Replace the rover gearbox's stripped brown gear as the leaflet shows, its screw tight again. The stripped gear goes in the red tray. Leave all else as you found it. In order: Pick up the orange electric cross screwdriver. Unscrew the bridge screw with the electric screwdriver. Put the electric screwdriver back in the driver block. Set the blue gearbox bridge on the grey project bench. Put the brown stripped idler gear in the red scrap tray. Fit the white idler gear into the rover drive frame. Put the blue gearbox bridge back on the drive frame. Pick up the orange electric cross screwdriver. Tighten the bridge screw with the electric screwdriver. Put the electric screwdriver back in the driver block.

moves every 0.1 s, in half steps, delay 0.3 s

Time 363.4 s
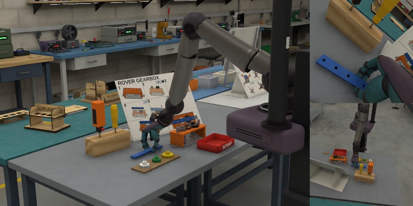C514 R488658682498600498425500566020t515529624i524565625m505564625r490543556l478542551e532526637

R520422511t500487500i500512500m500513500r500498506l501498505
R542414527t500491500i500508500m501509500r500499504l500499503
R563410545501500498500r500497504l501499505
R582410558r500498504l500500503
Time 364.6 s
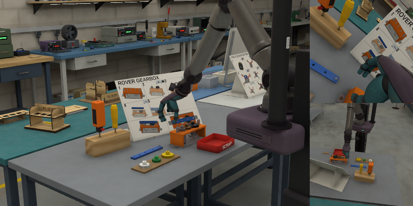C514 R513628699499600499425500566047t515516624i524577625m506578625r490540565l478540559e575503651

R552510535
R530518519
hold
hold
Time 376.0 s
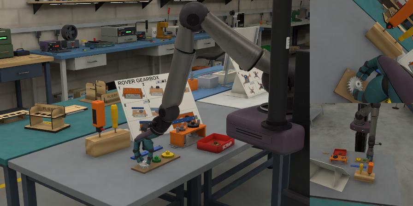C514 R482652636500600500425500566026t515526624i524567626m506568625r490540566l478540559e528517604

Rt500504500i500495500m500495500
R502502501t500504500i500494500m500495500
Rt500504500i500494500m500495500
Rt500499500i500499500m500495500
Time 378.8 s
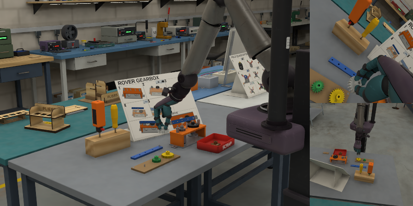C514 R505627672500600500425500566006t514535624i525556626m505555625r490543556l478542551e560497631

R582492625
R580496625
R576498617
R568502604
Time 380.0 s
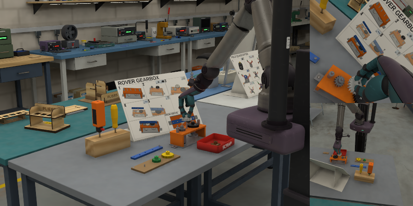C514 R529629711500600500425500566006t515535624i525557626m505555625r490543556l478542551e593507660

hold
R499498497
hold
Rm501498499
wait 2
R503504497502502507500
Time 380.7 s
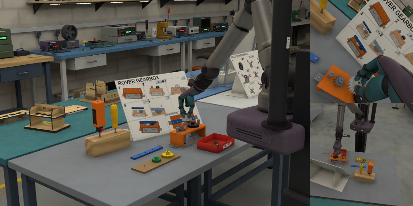C514 R529629711500600500425500566006t515535624i525557626m506555625r490543556l478542551e593507660

R506508496502504511500
R508512496502504511500
R505512498
R503516499501502504500
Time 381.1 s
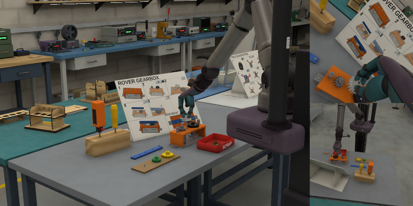C514 R529629711497600501426497567006t515535624i525557626m507556625r490543556l478542551e594507661

R501518498
R501520498
R503522499
R501524496
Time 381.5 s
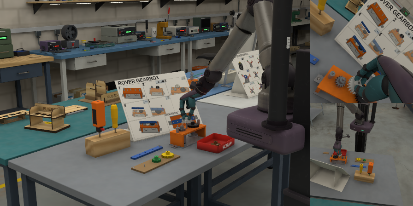C514 R530632711494600501427495568006t515535624i525557626m507556625r490543556l478542551e596509663

R501524498
R501522498
R501522496t505513496i497488495m500496499
R501520496
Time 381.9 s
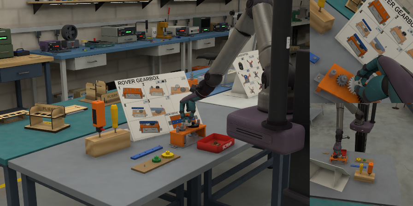C514 R530636711494600501427495568006t515535624i525557626m507556625r490543556l478542551e595512665

R501516496m500497499
R501512496t505514495i497487495m499496498
Rt505516495i496487495m499495498
Rt505517494i496486494
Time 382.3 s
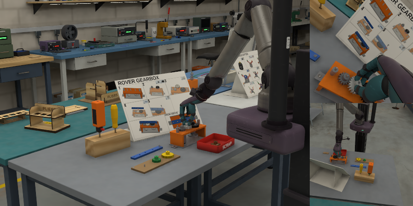C514 R530639711494600501427495568006t516535624i525556626m507556625r490543556l478542551e594514667

hold
hold
R501498498t502508498i498493498m500498499
R501494498t500501500i499500500m500501500
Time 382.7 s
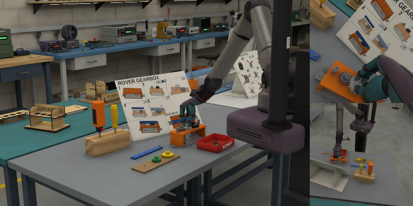C514 R530639711494600501427495568006t516535624i524557626m506555625r490543556l478542551e594514667

R501480498t500498500i500502500m500502500
R499462497t500496500i500504500m500504500
R492438491t500490500i501512500m500511500r500499502l500499501
R481422483t500481499i499521498m500523499r500500504l500500503
R452428460501500498500t500486500i499516499m500518500r500499503l500499503
R423448440i499508499m500509500r500498506l501498506
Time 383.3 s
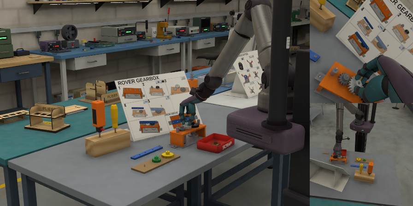C514 R529633710494600501427495568023t515528625i525566626m506564625r490542557l478541552e595511665

R399484423499498496500i500501500r500498505
R391516418499498496500r500499505l500500503
R389538416499498496500r500500502l500500502
R389548416499500496500m501500500r500500502
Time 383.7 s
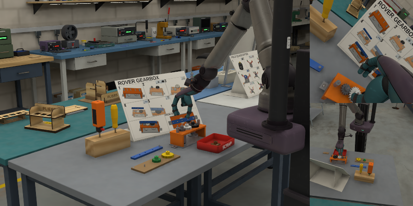C514 R520626704495600501427496568047t515516625i524578625m506578625r490540563l479539557e585503655

R391552416499500496500
R391554416499500496500
R398552421
R408550428501498496500
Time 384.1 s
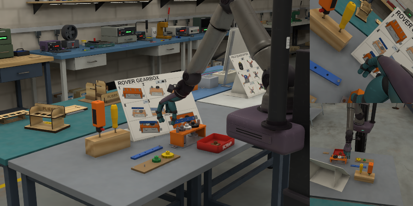C514 R503633691498600500426498567047t515516625i524578625m506578625r490540566l478539559e562506647

R432550445
R455548464
R479536480
hold
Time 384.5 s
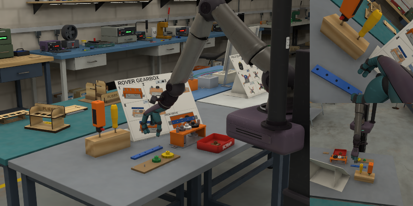C514 R487641680500600500426500567047t515516625i524578625m507578625r490540566l478539559e544512637

hold
hold
R503500499
hold
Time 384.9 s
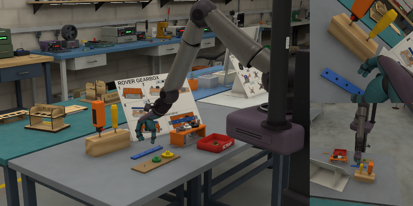C514 R485646677500600500426500567047t515516625i524578625m507578625r490540566l478539559e539516636

hold
hold
R504498501
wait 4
Rt500499500i500501501m500499500
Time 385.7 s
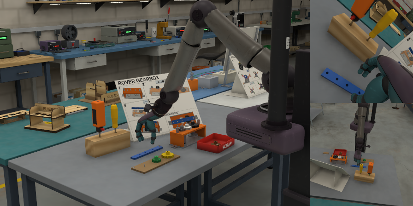C514 R485646678500600500426500567047t515516625i524578625m507578625r490540566l478539559e539516636

Rt499493501i498508502m499490497
Rt499483501i495518501m498474480
Rt500477499i495521499m499469461
Rt501480497i494518496m501480457
Rm501492476
Rm501497491
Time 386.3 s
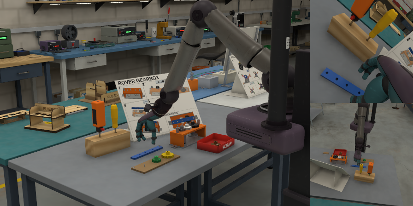C514 R485646678500600500426500567056t514504626i520592627m505557612r490540566l478539559e539516636

Rm500500495
Rm500501496
hold
hold
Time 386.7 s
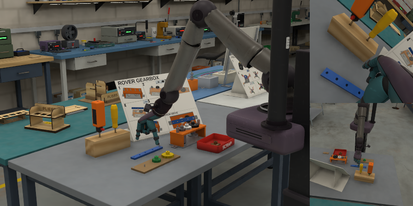C514 R485646678500600500426500567069t515488623i516602625m506542578r490540566l478539559e539516636

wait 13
R504500499t500502501i500499500
R504512501t500516501i500489500
R506526502t500517498
R506536502t500513497i500493498
R506542502t500509491i500491487
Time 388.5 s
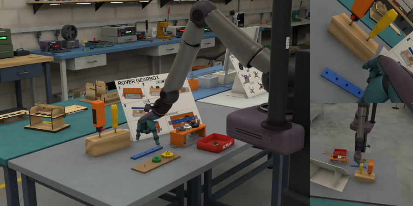C514 R485647678500600500426500567056t515498624i516593626m506544574r490540566l478539559e539516636

R505544504t500511485i500488482
R506546502t501511486i501490485
R504546501t500505496i500498499
R502544501t500502499i500498500m500500499r500500499
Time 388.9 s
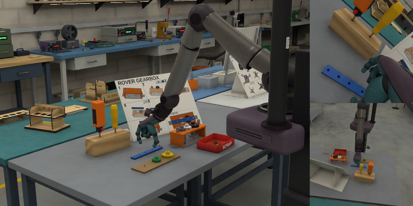C514 R485652678500600500425500567035t516512615i516580614m506544574r490540566l478539559e537521639

R503540499t500502498i500497498m500499500r499500500
R503534499t500501497i500498497m500499500r500500501
R503524499t500501499i500497499r500500501
Rt500502499i500497499r500500499
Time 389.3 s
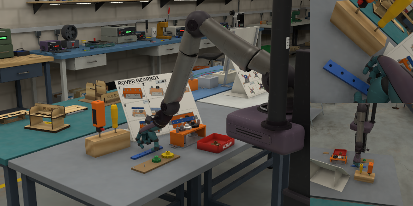C514 R485659678500600500426500567026t516518608i516575609m506544574r490540566l478539559e535526642

Rt500505499i501494498m500500498r500500497l501500498
Rt500501500i500499500m500501500r500500499l501500500
Rt500503500i500497500m500501499r500500499l500500499
Rt500499500i499503501m500500501r500500502l500500501
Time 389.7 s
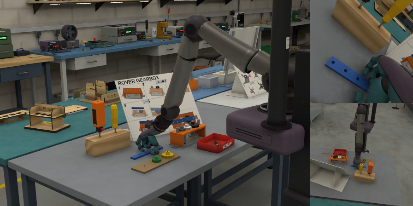C514 R485663678500600500426500567021t516521606i517571607m506543574r490540565l479539559e534529643

Rt501504500i500496501r500500501
hold
hold
Rt501503500i501495500
hold
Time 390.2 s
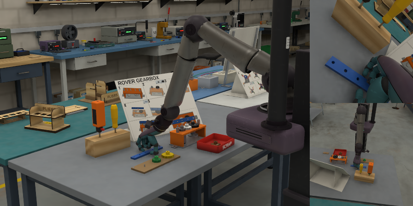C514 R485662678500600500426500567015t517525606i517567608m506543574r490540566l479539559e534529643

Rt500502500i500495500
Ri499500500
Ri500498499m500500499r500500499
Rt500502499i501497499m500500497r500500497l500500497
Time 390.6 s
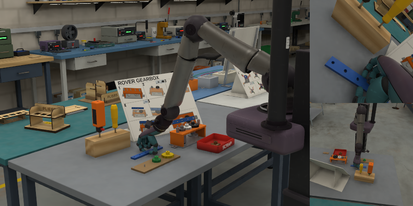C514 R485662678500600500426500567011t517527606i518564608m506543574r490540566l479539559e534529643

R504494499l501500497
R503488499t500503499i500495499m500500497r500500497
R503482499i500495499m500500497r500500497l501501498
R502476501t500503499m500500497l500500498
R502470501i501495498m500500497r500500497l500500498
R503464499m500500497l500500498
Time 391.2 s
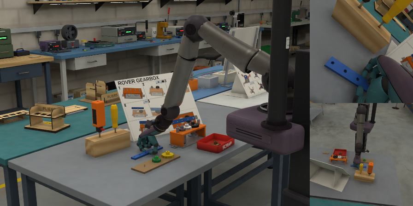C514 R485662678500600500426500567010t517528606i518563608m506543570r490540562l479539556e534528642

R503450499
R503434499m500501498r500501499l500501499
R504410501
R507392504
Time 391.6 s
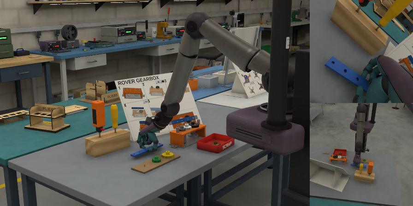C514 R485658678500600500426500567010t518529607i518563608m506543566r490540559l479540553e536524641

R523380514r500501499l500501499
R541380529
R568398549
R587422566
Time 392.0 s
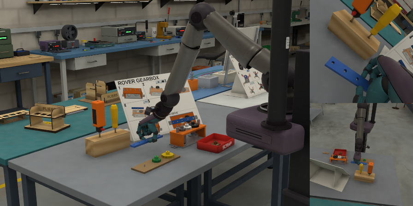C514 R486642679500600501426499567010t518529607i518563608m506544565r490541558l478541553e542513636

R604446578
R611466584
R614480586
R616494586
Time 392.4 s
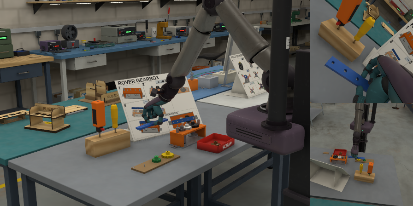C514 R495629686500600501426500567010t518529607i518563608m506544565r490541558l478542552e557503640

R616508586
R614520586
R604526580
R591530567
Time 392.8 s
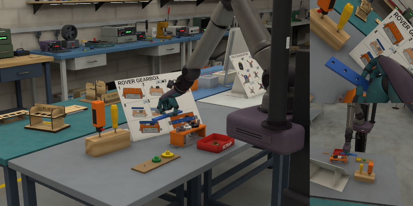C514 R514627700500600500426500567010t518529607i518563608m506544565r490541558l478542552e575503651

R568534549
R545536530
R523530514
hold
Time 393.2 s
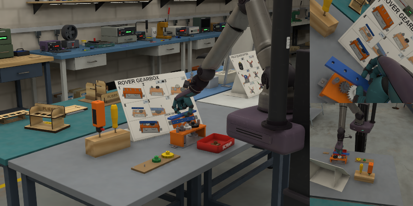C514 R529631712500600500426500567010t518529607i518563608m506544565r490541558l478542552e591508662

R504506501500500500500
hold
hold
hold
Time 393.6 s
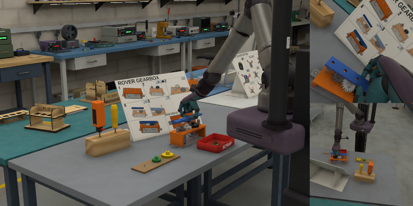C514 R532635714500600500425500567010t518529607i518563608m506544565r490541558l478542552e594512665

hold
hold
hold
R499498497
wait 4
R503500499500498500500
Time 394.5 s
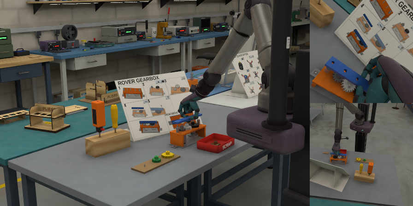C514 R531636714500600500425500567010t518529607i518563608m506544565r490541558l478542552e593512665

R503502499
R503506499499498502500
R503508499499498502500
R503512499
R503512499
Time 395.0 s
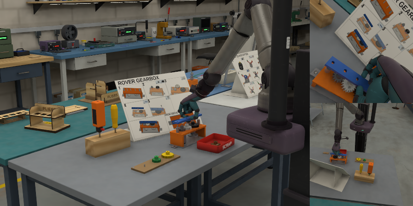C514 R532636714500600500425500566010t518529607i518563608m506544565r490541558l478542552e594512665

R501514498
R501514498
R501514498
R501514498
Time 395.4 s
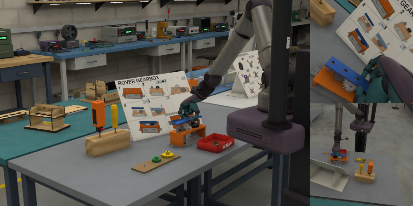C514 R532638714499600500425500566010t518529607i518563608m506544565r490541558l478542552e595514667

hold
hold
hold
Rt500502499i501496498r500501500
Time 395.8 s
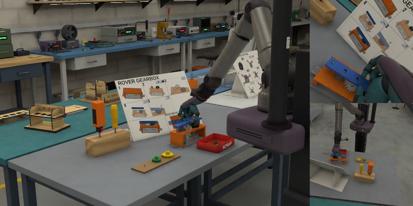C514 R532640714499600500425500566010t518529607i518563608m506544565r490541558l478542552e594516668

R503498499t500501500i500498500
R503496499t500499500i500501500r500499500
R503492499t500496500i500503500r500499500
R501478498t499494501i499505499
R499460497t498488500i498513499m500499504r500500503l500500502
R489438494t499493499i499510499m500500506r500500504l501498505
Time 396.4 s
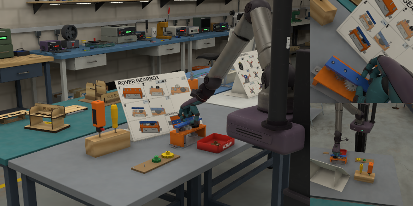C514 R532640714499600500425500566013t518527607i518565609m506544565r490541558l478542552e595516668

R474422489i499505500m500500506r500499503
R440422477500502500500m500500505r500500502l500500503
R407428468r500500502l500500502
R381436459500504500500m500500502
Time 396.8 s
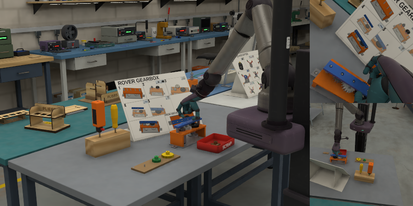C514 R530631713499600500425500566027t517518606i516576608m506544571r491540562l479540556e595511664

R369438457r499500502
R366440454501504498500m500500501r499500502l500500501
R366438454500504500500r500500502
R366438454500504500500r500500502
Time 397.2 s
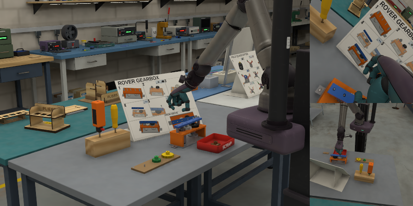C514 R515623708499600499426500567027t517518606i516576608m506544574r490541564l479540558e581504654

R368438455500504500500l500499501
R368440455502504501500
R368440455502504501500
R368440455502504501500l501500500
